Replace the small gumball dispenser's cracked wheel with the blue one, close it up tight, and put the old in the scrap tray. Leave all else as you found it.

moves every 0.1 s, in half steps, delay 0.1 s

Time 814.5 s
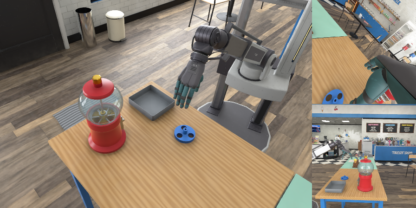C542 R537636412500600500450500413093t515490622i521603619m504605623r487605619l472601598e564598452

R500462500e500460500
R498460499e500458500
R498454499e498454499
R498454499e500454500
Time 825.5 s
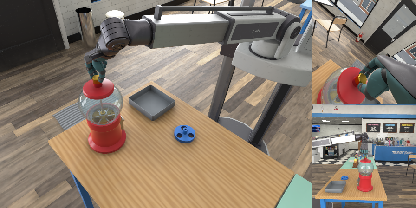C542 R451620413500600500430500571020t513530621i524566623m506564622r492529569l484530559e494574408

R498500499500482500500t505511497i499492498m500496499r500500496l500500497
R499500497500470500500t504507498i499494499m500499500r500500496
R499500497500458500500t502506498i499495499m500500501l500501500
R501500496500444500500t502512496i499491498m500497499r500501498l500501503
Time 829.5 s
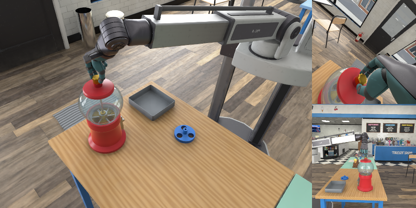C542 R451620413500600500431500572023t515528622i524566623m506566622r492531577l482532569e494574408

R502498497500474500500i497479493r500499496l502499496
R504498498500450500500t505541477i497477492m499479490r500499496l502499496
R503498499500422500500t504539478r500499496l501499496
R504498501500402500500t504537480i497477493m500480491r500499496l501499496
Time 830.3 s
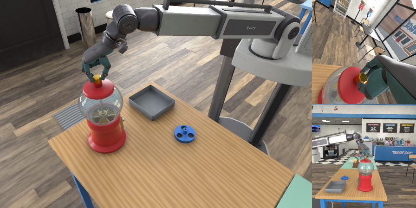C542 R451620414500600501403500475020t516532621i525568623m504565622r492529569l484530559e501574431

R501498498498396499500t498506498i498492499m502496499r500500496l500501499
R501498498498396499500t498504499i498492499m502497499r500500496l500501499
R502498497498394499500t500510497i497486497m501492498
R502500497498410499500t501505499i498493499m501495499r500500499
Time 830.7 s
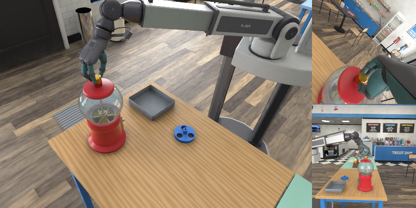C542 R450620414499600501458500409022t513531621i525568623m505567623r492529565l483531557e483573446

R502500497498436499500t502500500i500501500m500499500r500500502l500499501
R502498497i500502500
R502500497499508497500t502500499i500503500m500501499r500500501
R504500498501544498500t501500499i500502500
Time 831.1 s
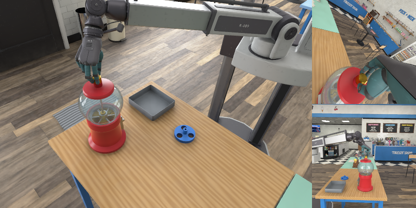C542 R450620414500600500480500402025t514529621i525570623m505568623r492529567l483530558e476574447

R504500498501576498500i500502500m500501500
R504500498500596500500t500496500i500504500m500504500l500500501
R502500497500602500500t501493501i499502500m500506500r500500503l500501505
R502498497500602500500m501505500r500500505
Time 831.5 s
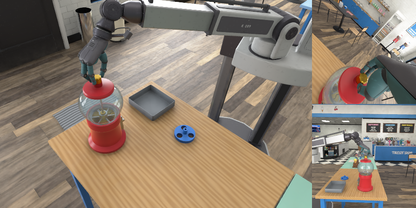C542 R451620414501600500432501427030t514527621i525573623m505571623r492529567l483530558e488574445

R501498496502602501500t501497501m501502500r499502508l500502509
R501498496502602501500m501499500r499502505l500501506
R499498494501602503500i500499500m500498500r499502505l500501503
R498500496502602501500m500498500l500501502
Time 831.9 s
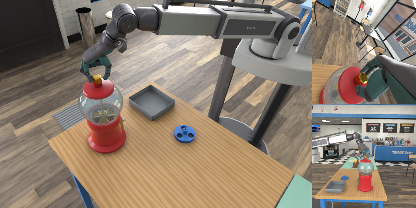C542 R451620414501600499400501494036t515523622i524573623m506574623r492530575l483531567e500574431

R498500496502604501500r500501502l500501502
R497498498502604501500l500501502
R497498498502602501500l500501502
R496500499503588499500t500503500i500494500m500497500l500500503
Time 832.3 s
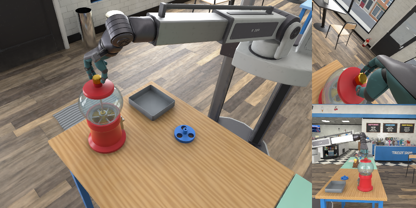C542 R451620413500600499424501565035t515523622i524572623m506572623r491531578l482532568e497573412

R497500501503562499500t500505500i500493500m500496500l500500502
R497498501503536499500m500496500
R499498497t500504500m500496500
Rt500501499i499497499m500501500
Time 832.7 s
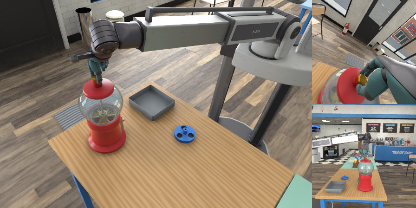C542 R450620413500600500455500589026t515526622i524567623m506568623r491532578l482532570e488573402

R501500498t503523491i498485496m500490496r500499497l500500499
R501500498500492500500t506541478i496474492m499480491r500499496l501499496
R502498497500476500500t509551465i495467486m499474486r500499496
R502498497500452500500t509549466i495466486m499477488r500499496l502499496
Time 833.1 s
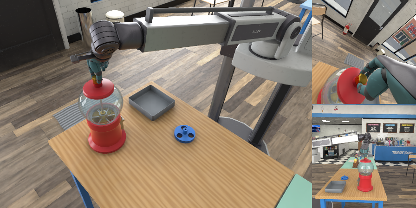C542 R451620413500600500451500587020t515529621i524566623m505563621r492531576l482532567e488573402

R502498497500424500500t507545472i495467487m500480490r500499496l502500496
R504498498500406500500t506538479i496473491m500484493r500499496l501500496
R504500498498400499500t505531485i496478493m499487494r500499496l501499496
R504500498497400501500t505524490i495483495m499490496r500499496l500499496
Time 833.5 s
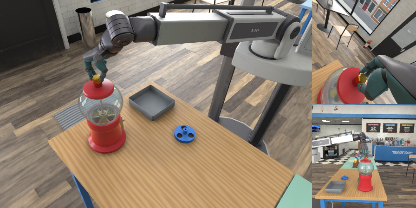C542 R451620414501600501407500537019t513531621i527565623m506564622r492530571l484531562e500574417

R504500498499398502500t505514495i495487497m500495498r500499496l500500496
R504500501499398502500t504509498i497489498m500497499r500499496l500500497
R504498501498400499500t503505499i497490498m500498499r500500496
R503500499498400499500t502503500m501499500r500500496l500501499
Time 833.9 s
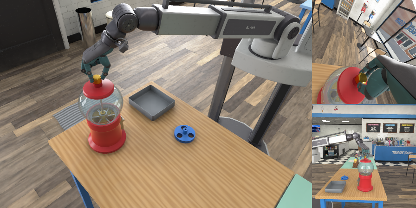C542 R451620414500600501407500463022t515531621i525568624m505566622r492528567l483530557e498574436

R503500499498398499500t501502500i498490499m501499500l500501501
R504500501498398499500t502504499i498489498m501497499r500501499l500501503
R503500499498400499500t502509497i498486497m500494498r500501499l501500502
R501500498499412497500t501505499i499493499m500496499r500500499l501500500
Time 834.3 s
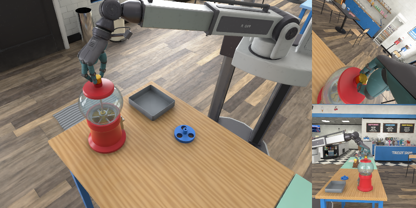C542 R450620414499600500458500409023t515529622i524567623m506567622r492529566l483531558e483573446

R501500498499438497500t500501500i500501500m499500500r500499499l500500499
R503498499499464497500t500499500m500501500l500500499
Ri500502500m500502500
R501500498t500499500i500501500
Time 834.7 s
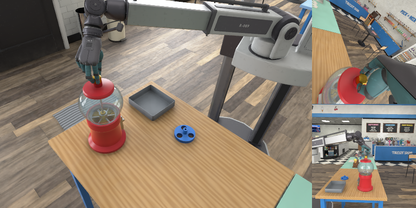C542 R450620414500600500488500401026t515528622i524569624m506569623r492528565l483531557e475573447

Rt500499500i500501500m500501500
R501500498500500500500t500495500i500505500m500505500r500500501l500500501
Rm501506500r500500504l500500506
Ri500503499r499502509l500499507
Ri499500499m500501500l500500505
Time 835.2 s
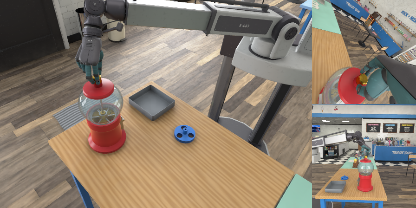C542 R451620414500600500488500401034t515524622i524573624m506573623r492528567l483531558e474573447

R499500497500512500500m500498500r499501505l500500506
R499500497500528500500i500499500r500501505l500502507
R501500498500554500500m500498500r500501503l500501503
R501500498500582500500r500501502l500501502
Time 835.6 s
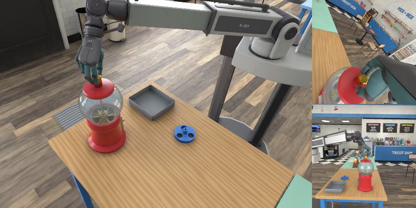C542 R450620414500600500478500402036t515523622i524573623m506573623r491530576l482531567e477573447

R504500498500598500500l500501502
R502500497502604501500l500501503
R501498496502604501500
R501498496502602501500
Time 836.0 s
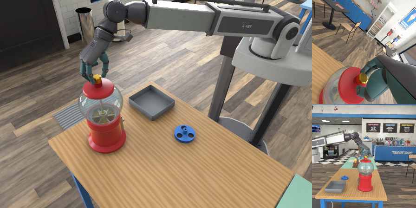C542 R451620414501600500421501438035t515523622i524573623m506573623r491531578l482532569e493574441

R501498496502602501500
R498498496502604501500
R498500496503604502500
R498500496503604502500
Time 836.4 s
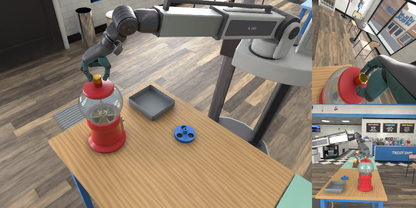C542 R451620413501600499401501511035t515523622i524573623m506572623r491531578l482532570e501573425

R497500498503604499500
R498500499503602499500t500501500
R497500501503584499500t500504500i500496500m500496500
R497498501503558499500t500505500i500495500m500495500
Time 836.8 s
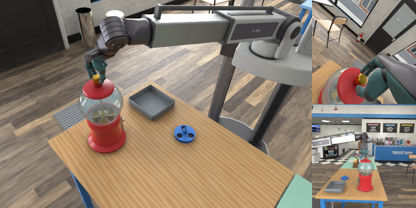C542 R450620413500600499437501578035t515523622i524573623m506572623r491531578l482532570e493573406

R499498502501532498500t500505500i500495500m500495500
R501500498t501502500i500498500m500499500
Rt503519494i499492498m500492497r500500497l500500499
R499500497501498498500t506538481i497481494m499482492r500499496l501499497
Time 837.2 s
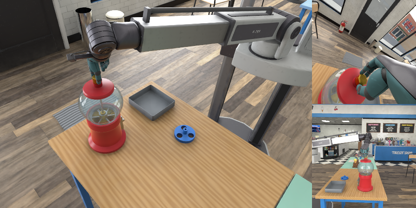C542 R450620413500600500461500592026t514526622i524567623m506567623r491531578l482532570e487573401

R499500497500488500500t508548469i496474490m499476487r500499496l501499496
R499498497500472500500t510550464i496471488m499474485r500499496l502499496
R501498498500446500500m500475486r500499496l502500496
R503498499500418500500t509546468m502478488r500499496l501500496
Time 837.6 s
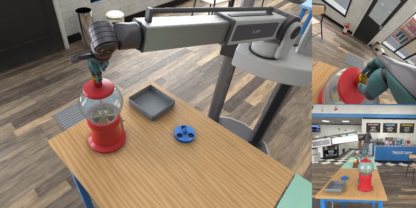C542 R451620413500600500451500587019t514531621i521567622m503563621r492530575l483531566e489573403

R501498498500400500500t507541474i498475491m501481490r500499496l501499496
R501498498499396502500t505535481i498480494m499484493r500499496l500499496
R502498497499398502500t504528487i499484496m499488495r500499496l500500496
R501498498499400502500t502519492i500488497m500492497r500499496l500500496
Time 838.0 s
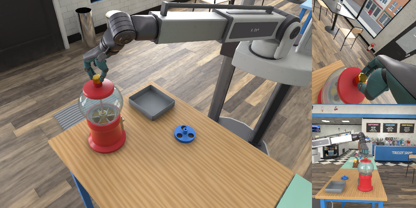C542 R451620414501600500407500536020t514531621i522567623m506564621r492529570l484530560e500574418

R501498498500398500500t501510496i499493498m500496498r500500496l500500496
R503498499500396500500t501503499i499496499m500499499r500500496
R503498499498396499500t501502499i499494499r500500496l500501499
R503498499498398499500t502512496i499488497m500492497r500501498l500501503
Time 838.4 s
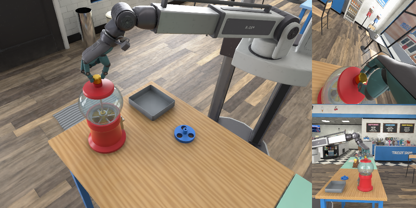C542 R451620414500600501408500461022t514531621i523569623m506567622r492528566l483530556e498574436

R501500498498398499500t505529487i498478494m500482493r500501500l501500505
R501500498498396499500t507539478i497473491m499477489l500500502
R502498497499416497500t503519492i498489497m500490496
R502498497499444497500t501499500i499502500m501503500r500499498l500500498
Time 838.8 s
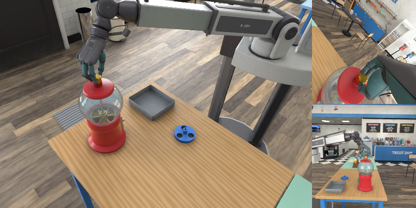C542 R450620414499600500462500408020t513531620i524567623m504565622r492529566l483531558e482573447

R503498495501480498500i499503500
R505498496501514498500t501499500m501504500
R504500498500552500500t501500499i500502500m501502500
R503502499500584500500t501499499i500503500m501503500
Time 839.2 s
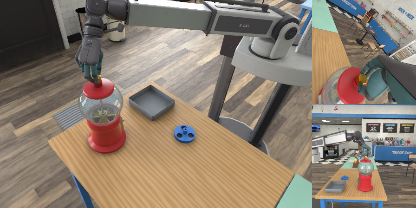C542 R450619414500600500479500402026t513528621i523570623m505568622r492528564l483531556e477573447

R504500498500600500500t501499500i500502501
R501500498500604500500i500500501
R499500497500604500500i500499500
R501500496502602501500t500499500r500500502l500500502
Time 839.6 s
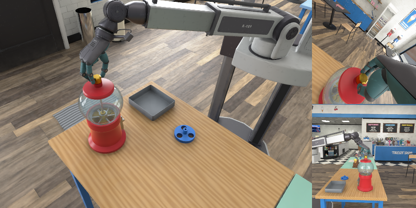C542 R451620414501600499416501445030t514527621i523572623m506571622r492528564l483531556e496574438

R501498496502604501500t500497501m500500501r499501506l500499505
R498498496502604501500i500501500l500500508
R497498498503604502500m500500501r500500504
R497498498503604502500r500501503l500501505
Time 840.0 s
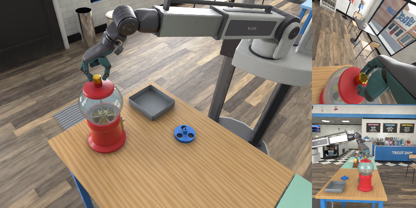C542 R451620413501600499402501519032t514525621i523572623m506572623r492529570l482530561e500573420

R497500498503604499500t501499500r500502504l500501505
R496500499503602499500t501500500i500499500m500499500r499502507l500502507
R497498501504584501500t501504500i500495500m500496500
R497498501503558499500i500495500m500495500l500501504
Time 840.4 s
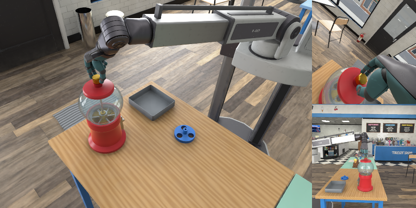C542 R450620413500600499441501581033t515524622i523572623m506571623r491531577l482532568e490573404

R497500501503532499500i500494500m500495500
R500500500i500498500m500499500r500500499
R501500498500502500500t502519494i499491498m500492497r500499497l501500499
Rt506540480i497479493m499481491r501499496l501499497
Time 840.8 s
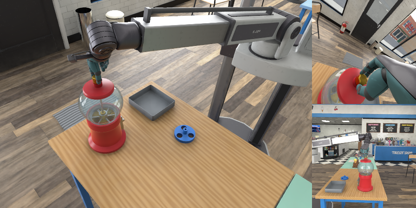C542 R450620413500600500458500591026t515526622i523567623m506567623r491531579l482532570e487573401

R498498499500488500500t509550467i496471488m499473485r501499496l502499496
R501498498500472500500t508547470i497473489m499476487r500499496l502499496
R501498498500446500500t509546471i496472489m500476487r500499496l502499496
R502498497500418500500t508540477i497475492m501480490r500499496l501499496
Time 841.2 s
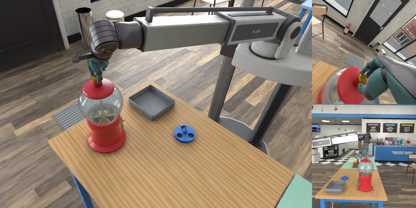C542 R451620413500600500450500586019t513530621i523566623m504564622r492530575l483531566e489573403

R504498498499402502500t505533483i501478494m501484493r500499496l501499496
R502498497499398502500t504526489i499483496m500488495r500499496l500499496
R502498497499398502500t502517494i499488497m498492497r500499496l500500497
R502498497499398502500t502510497i499491498m500495498r500499496
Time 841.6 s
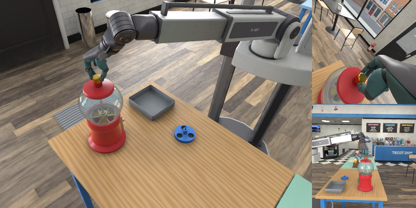C542 R451620414501600500406500535020t515531621i524567623m506564622r492529571l484530560e500573418

R502498497500398500500t501506499i499492499m500497499r500499496l500501499
R504498498498398499500t501504499i499494499m500497499r500500496l500501499
R503500499498398499500i499493499
R503500499498398499500t501503499
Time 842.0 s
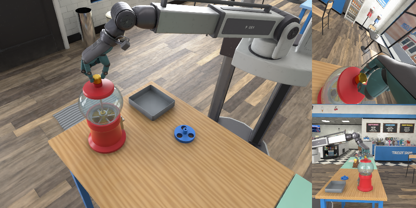C542 R451620414500600501413501451022t515531621i524569624m506566623r492528566l483530557e495573440

R502500497498398499500t501506498i499489497m500494498r500501498
R502500497498398499500t501509497i499487497m500492497r500501499l500500501
R502498497498416499500t501504499i499495499m500497499
R504498498498444496500t501500500i500502500m500501500r500499500l501500500
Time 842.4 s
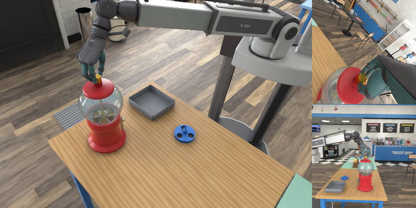C542 R450620414499600501461500408022t514530621i524567623m506566623r492529566l483531557e482573446

R504498498499468497500m500502500r500499500l501500500
Rt501500500i500502500
R502500497t501500500i500502500m500501500
Rt501498500i500503500m500502500
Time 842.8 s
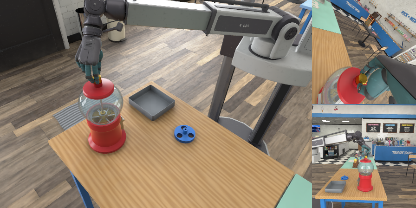C542 R450619414499600500488500401026t514529621i524570623m505568623r492528566l484531557e474573447

Rt501494500i500506500m500505500r500500502l500500502
Rt501493500i500503500m501505500r499502505l499500506
Rt500496500i500501500m501502500r499501505l499501510
R501500498500506500500i500498500r500500505
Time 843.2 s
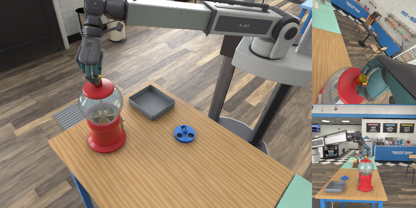C542 R451619414500600500488500401037t515523622i524575623m506573623r492529570l483530561e474573447

R501500498500520500500r500501503l500501504
R501500498501542498500r500501503l500501502
R501500498501574498500l500501502
R501500498500598500500r500501503l500501502
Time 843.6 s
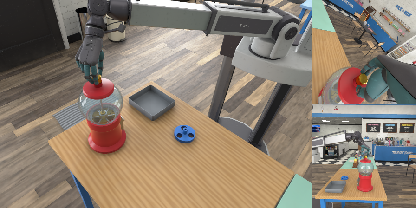C542 R451620414500600500472500404036t515522622i524573623m506573623r492530574l482531566e479573447

R504498498501608503500l500501502
R502498497501610503500l500501502
R501498496502610501500l500500503
R499500494502608501500
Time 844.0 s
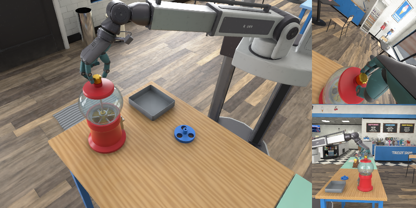C542 R451620414501600500413501451036t515522622i524573623m506573623r492531577l482533569e496574438

R498498496502608501500l500500501
R497498498502602501500t500502501i500496500m500497500
R494498498503576502500t500504501i500493500m500495500
R496500499503546502500t500504500i500493500m500495500
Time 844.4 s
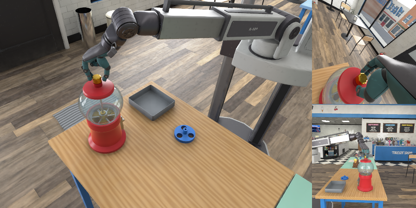C542 R451619413500600499406501535033t515523622i524571623m506571623r492531578l482532570e499573417

R499500497503522499500t500505500m500495500
Rt501509498i499495499m500496499
R501500498t503527490i498486496m499488495r500499497l501499497
R501500498500492500500t505536483i497480494m499483492r500499496l502499496
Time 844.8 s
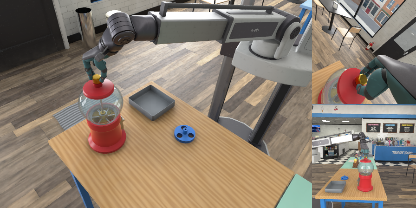C542 R450619413500600500413500548024t515527622i524566623m506566623r492531578l482532570e498573414

R503500499500478500500t503530486i498483495m499485493r500499496
R504498501500458500500t503529487i498482495r500499496l502500496
R506498499500426500500t502529487m499484494r500499496l501499496
R504500501500402500500t501527488i497483495m500486494r500499496l501499496
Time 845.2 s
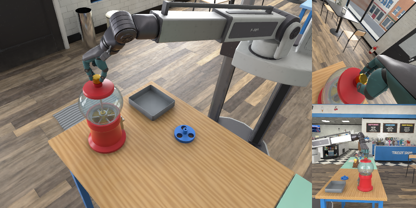C542 R451620413500600500406500533021t516530621i524565623m506566622r492530574l483531566e500573418

R505498503500392500500t501524490i497484496m500486495r500499496l501499496
R503498502500390500500t500518493i497487497m500489496r500499496l501500496
R502498504498390499500t499513496i498489498m500491497r500499496
R502498504498390499500t499509497i498491498m500493497r500499496l500500498
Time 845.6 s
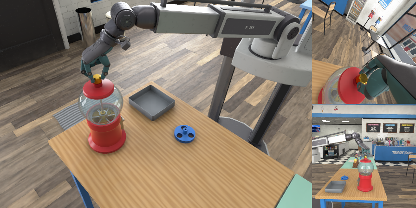C542 R451620413500600501414501449021t516531621i524566623m505567623r492528569l484530559e494573440

R499500502498390499500t499506498i499492498m501494498r500500496l500500498
R499500502498398499500t500504499i499495499m500496499r500500498l500500499
R498498499498424499500t501502500i500499500m500499500r500500501l500500501
R498498499498458499500t501501500i500502500m500501500r500500502
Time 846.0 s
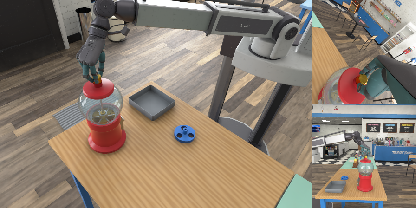C542 R451619413500600501474500403023t515529622i524566623m506568623r492528566l483530557e477573447

R501500498498496499500m500501500
R501500498500532500500t499501499i500502500m500502500
R501500498501568498500t499500499
R501500498501590498500t500497500i500504500m500504500
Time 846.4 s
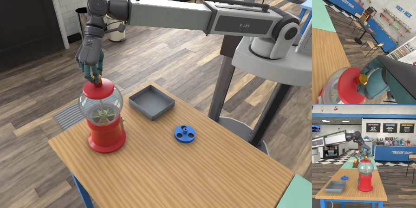C542 R450619414500600500474500404026t516528622i524568624m506569623r493528568l483530558e478573447

R502500497500600500500t500494500i499507499m500506500r500500503l500501504
R502500497501602503500i499506498l500500505
R501498496501600503500i499502499m500501500r499503506l500500506
R501498496502600501500i500499500m500498500r499502506l499501507
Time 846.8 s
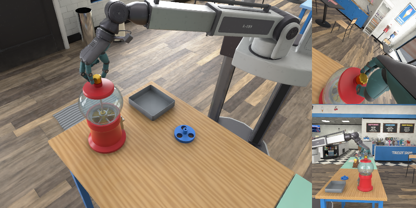C542 R451620414501600500412501453037t515523622i524575623m506576623r492528571l483531562e498574436

R501498496502602501500m500497500r499502505
R498498496502602501500l499501505
R498500496502602501500i500499500r500501502
R498500496503602499500l500501502
